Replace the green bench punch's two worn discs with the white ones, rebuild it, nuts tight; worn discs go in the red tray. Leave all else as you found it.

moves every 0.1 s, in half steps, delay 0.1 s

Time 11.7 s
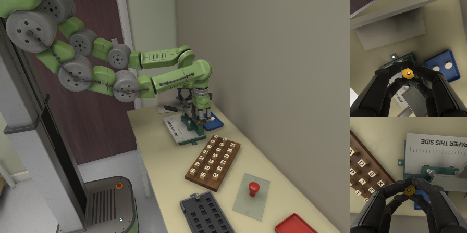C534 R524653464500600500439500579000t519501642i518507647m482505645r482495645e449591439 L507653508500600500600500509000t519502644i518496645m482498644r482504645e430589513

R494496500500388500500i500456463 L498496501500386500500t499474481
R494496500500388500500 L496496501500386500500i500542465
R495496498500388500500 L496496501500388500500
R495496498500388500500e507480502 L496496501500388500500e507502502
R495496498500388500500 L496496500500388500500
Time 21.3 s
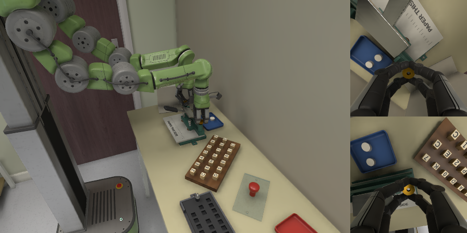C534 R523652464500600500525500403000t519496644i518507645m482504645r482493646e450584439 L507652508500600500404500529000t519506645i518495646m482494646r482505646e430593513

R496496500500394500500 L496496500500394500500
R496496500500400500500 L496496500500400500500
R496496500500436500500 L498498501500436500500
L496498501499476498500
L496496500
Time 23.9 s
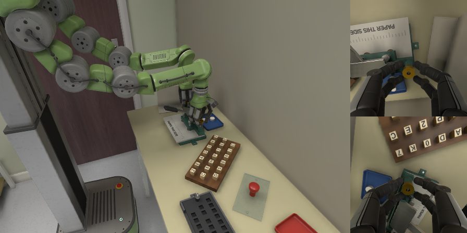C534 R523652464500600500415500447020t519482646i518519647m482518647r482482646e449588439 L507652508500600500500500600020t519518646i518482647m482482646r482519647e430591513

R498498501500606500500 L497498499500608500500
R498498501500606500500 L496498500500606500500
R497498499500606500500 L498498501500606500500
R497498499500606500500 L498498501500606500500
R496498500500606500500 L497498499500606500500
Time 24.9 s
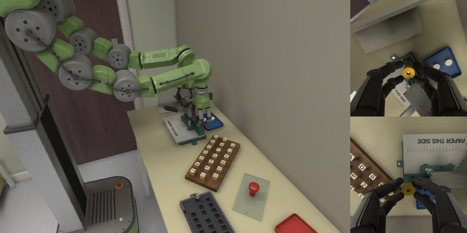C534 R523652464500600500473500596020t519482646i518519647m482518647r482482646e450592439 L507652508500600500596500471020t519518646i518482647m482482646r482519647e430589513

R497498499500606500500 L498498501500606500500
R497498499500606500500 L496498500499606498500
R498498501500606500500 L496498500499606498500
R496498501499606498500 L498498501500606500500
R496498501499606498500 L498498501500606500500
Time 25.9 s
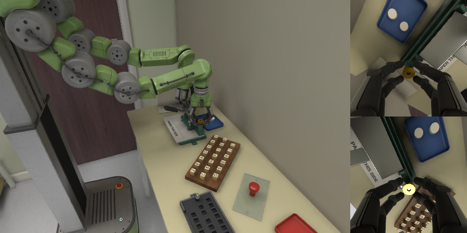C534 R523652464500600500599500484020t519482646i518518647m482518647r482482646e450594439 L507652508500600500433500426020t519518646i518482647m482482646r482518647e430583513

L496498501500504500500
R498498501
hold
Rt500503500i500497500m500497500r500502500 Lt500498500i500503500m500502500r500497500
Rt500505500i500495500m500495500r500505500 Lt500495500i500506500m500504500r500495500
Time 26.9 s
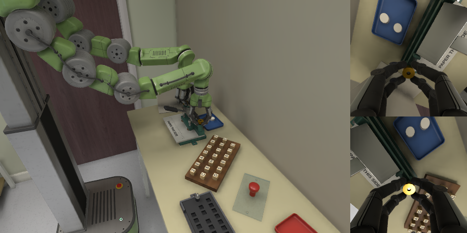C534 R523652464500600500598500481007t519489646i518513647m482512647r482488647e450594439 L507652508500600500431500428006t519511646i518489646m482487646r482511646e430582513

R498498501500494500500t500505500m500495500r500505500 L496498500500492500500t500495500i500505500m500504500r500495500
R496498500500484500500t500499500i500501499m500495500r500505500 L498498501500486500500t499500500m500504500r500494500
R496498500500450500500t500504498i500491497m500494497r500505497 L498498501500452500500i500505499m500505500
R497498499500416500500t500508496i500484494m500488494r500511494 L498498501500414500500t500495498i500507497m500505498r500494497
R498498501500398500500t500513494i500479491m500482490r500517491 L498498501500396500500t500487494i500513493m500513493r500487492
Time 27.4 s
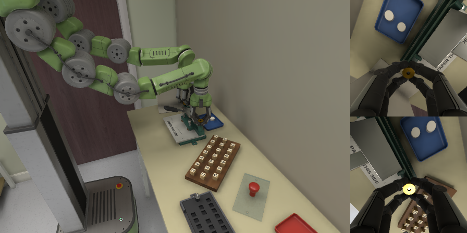C534 R523652464500600500600500509000t519494646i518510646m482506647r482494646e450594439 L507652508499600500453500412000t518509647i518493647m482491647r482507648e430583513

R498498501500394500500t500512494i500480491m500481490r500519491 L496498501501394497500t500482492i500522488m500521488r500478487
R496498500500394500500t500512494i500480490m500481489r500519490 L496498501501394497500t500483491i500523487m500522488r500477487
R496496500500394500500t499511494i500481490m500481489r500518490 L498496501500394500500r500479488
R496496500500394500500 L498496501500392500500t500485492m500519490
R496496500500394500500t499511494 L496496501500392500500
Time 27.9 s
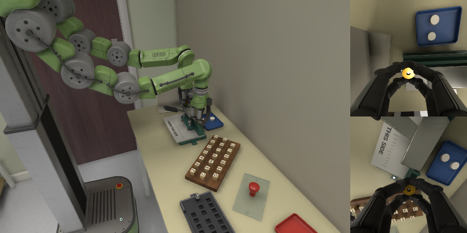C534 R523652464500600500558500582000t519499644i518505645m482503645r482497645e450594439 L507652508500600500537500407000t519505646i518494646m482494645r482505646e430586513

R496496500500394500500 L496496501500394500500
R496496500500394500500 L496496501500394500500
R496496500498394501500r500519489 L496496501500394500500
R496496500498394501500 L496496501500394500500
R494496500500394500500 L496496501500392500500
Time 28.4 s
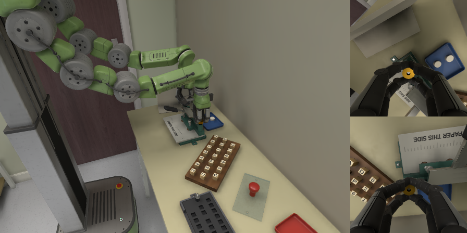C534 R524652464500600500456500590000t519499644i518505645m482503645r482497645e450592439 L507652508500600500599500489000t519505646i518494646m482494645r482505646e430589513

R494496500500394500500i500480489 L496496500500392500500
R496496500500394500500 L496496500500394500500
R495496498500394500500 L496496500500394500500
R495496498500394500500 L496496500500394500500
R496496500500394500500 L497496499500394500500
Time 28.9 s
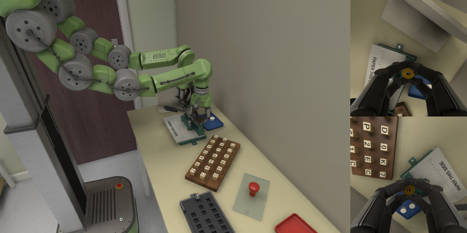C534 R524652464500600500401500514000t519498645i518505645m482503645r482497645e450590439 L507652508500600500564500577000t519505646i518494646m482494645r482505646e430590513

R496496500500394500500 L496496500500394500500
R495496498502394499500 L496496500500392500500
R495496498502394499500 L497496499500392500500
R496496500499394498500 L497496499500392500500
R496498500499392498500m500481489 L496496500500394500500
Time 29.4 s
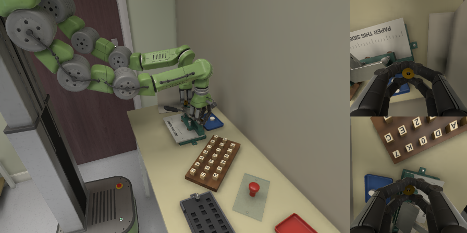C534 R523652464500600500433500426000t519498645i518505645m482503645r482496645e449588439 L507652508500600500471500596000t519505646i518494646m482494645r482505646e430591513

R496498500500394500500 L496496501500394500500
R496496500500394500500 L497496499500394500500
R496496500500394500500 L497496499500394500500
R496498500500394500500 L497496499499392498500
R496498500500394500500 L497496499501392497500
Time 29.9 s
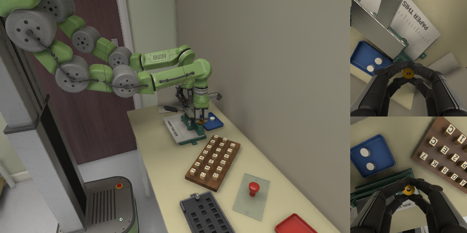C534 R523652464500600500515500401000t519498645i518504645m482503645r482496645e449587439 L507652508499600500408499539000t519505646i518495646m482494645r482505646e430592513

R496496500500394500500 L497496499500394500500
R496496500500400500500 L498496501500400500500
R496498500500436500500 L498496501500436500500
R496498500500476500500 L497496499500476500500
hold
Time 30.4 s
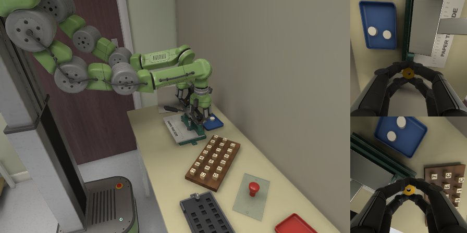C534 R523652464500600500584500446000t519499644i518504645m482503645r482497645e449584439 L507652508500600500410500456000t519505646i518495646m482494645r482505646e430593513

hold
Rt499511494i500481489r500519489 Li500521488
R496496500500502500500t499503497i500490494m500490494r500510494 Lt500493495i500512492m500510494r500488493
R496496500500504500500t499489501i500506499m500507500r500493500 L498496501500504500500t500508500i500495499m500495500r500506499
R496498500500506500500t499479502i500518501m500520501r500481501 L498496501500506500500t500518501i500483501m500483502r500518501
R496496500500510500500t499477503i500521502m500522502r500478502 L496496500499510498500t500517501i500482501m500483502r500518501
R497494499500518500500i500520502m500520502r500482502 L494496500500514500500t500513501i500485502m500486502r500516502
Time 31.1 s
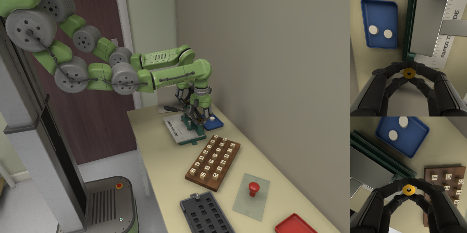C534 R523652464500600500584500446004t519489645i518509644m482508645r482492644e449584439 L508652508500600500410500456006t519512646i518490645m482490645r482510645e430593513

R497484499500552500500t500493501i500508501m500508501r500492501 L494488502500524500500t500504500i500493500r500507500
R496474501500590500500i500501501m500501501r500498501 L499476503500534500500r500502500
R494480502500608500500i500498500m500499500 L498482505502540499500m500499500
R492492501500610500500t500501500r500501500 L498492505500542500500
R492498501500610500500m500499500 L497498503500542500500
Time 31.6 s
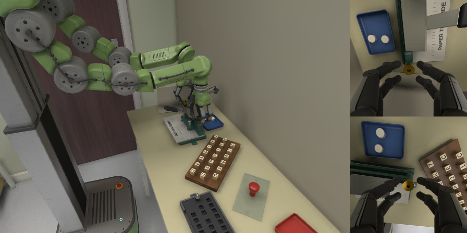C534 R523648464500600500541500409034t518475647i518525647m482525647r482475647e449585439 L507648508500600500402500479032t519524647i518476646m482476647r482524646e430592513

R494498502500610500500 L499498503500540500500
R495498504500610500500 L497500503500540500500
R498498505500610500500 L500498504500540500500
R498498507500610500500 L499498503500540500500
R500498506500610500500 L501498502500540500500
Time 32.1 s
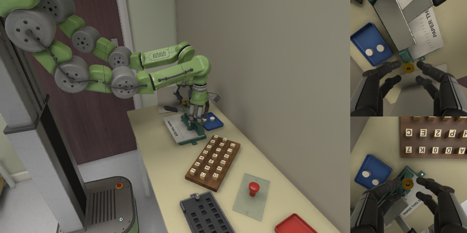C534 R522648465500600500445500417033t518476647i518524646m482524647r482476647e449588439 L508649509500600500402500517032t519524647i518476646m482476647r482524646e430592513

R502498506500610500500 L501498502500540500500
R502498506500610500500 L501498502500540500500
R504498505500610500500 L501498502500540500500
R505498502500610500500 L501498502500542500500
R506498500500612500500 L503498501500542500500
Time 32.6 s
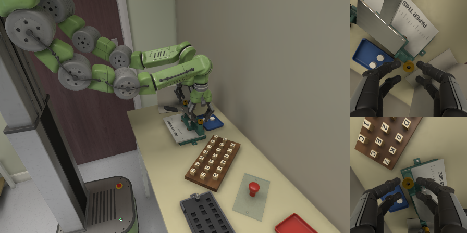C534 R524648466500600500401500513033t518476647i518524646m482524647r482476647e451590440 L509648509500600500417500556032t519524647i518476646m482476647r482524646e431590513

R507498497500610500500 L503498501500540500500
R507498495500610500500 L502498499499540498500
R506498493500610500500 L502498499499540498500
R505498492500610500500 L502498499500540500500
R502498489500610500500 L504496499500540500500
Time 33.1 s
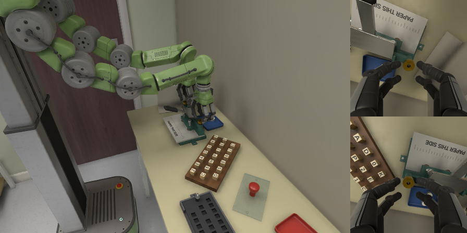C534 R526649465500600500450500587033t518476647i518524646m482524647r482476647e452590440 L510649509500600500440500580032t519524647i518476646m482476647r482524646e432589513

R501496487500610500500 L503496497500540500500
R499496485500612500500 L500498496500540500500
R495498487500612500500 L500498496502540499500
R491500486500610500500 L500498496500540500500
R489498487500610500500 L500498496500540500500
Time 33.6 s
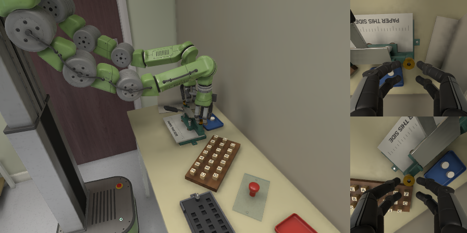C534 R526648462500600501556500583033t518476647i518524646m482524647r482476647e452592438 L511649508500600500478500597032t519524647i518476646m482476647r482524646e434587513

R487500488500610500500 L500500496499540498500
R484510491500610500500 L500510494499540498500
R483520496498602501500 L498520494500538500500
R487516499498566501500 L497516497500524500500
hold
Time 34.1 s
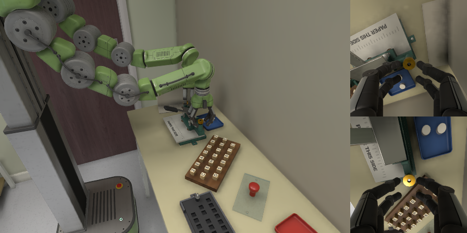C534 R523651459500600500600500508033t518476647i518524646m482524647r482476647e450595437 L512651507500600500511500599032t519524647i518476646m482476647r482524646e435586512

hold
L496498501500500500500
hold
Rt500503500i500498500m500497500r500503500 Lt500497500i500502500m500503500r500498500
Rt500509500i500492500m500494500r500508500 Lt500492500i500508500m500509500r500492500
Rt500505500i500489500r500510500 Lt500490500i500511500m500506500r500489500
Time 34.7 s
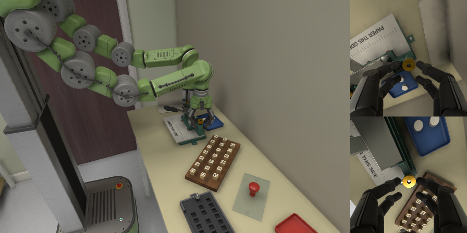C534 R523652460500600500600500498030t518477647i518523646m482523647r482477647e449596437 L512652507500600500515500599030t519522647i518476646m482477647r482523646e435586512

Rt500506500i500495500m500494500r500505500 L496498501500498500500t499500500i500504500m500506500r500495500
Rt500501500i500501500m500494500r500505500 Li500499500m500505500r500495500
R497500499500498500500t500505498i500494497m500495498r500504498 Lt500493498i500507498m500506498r500496499
R497500499500496500500t500509496i500486495m500491496r500510496 L498498501500498500500t500488496i500514495m500511495r500490496
R498498501500496500500t500512495i500480493m500487494r500514494 L498498501500496500500t500485495i500519493m500515493r500486493
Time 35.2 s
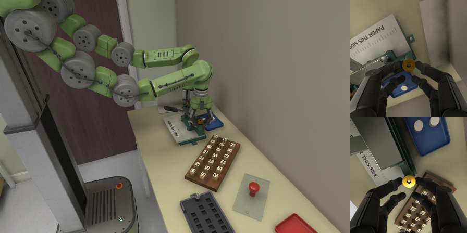C534 R523652459500600500600500499022t518482647i518520647m482514646r482487646e449595437 L512652507500600500514500599024t518520647i518480647m482487646r482513646e435586512

R498498501500494500500t500512495m500489495 L498498501499494498500m500511495
R498498501500492500500i500480493 L498498501499492498500r500494497
R500498500500486500500t500512495i500481493 L496498501500486500500m500505498
R505498502500452500500 L496498506500458500500
R510498503500414500500 L495498510500428500500
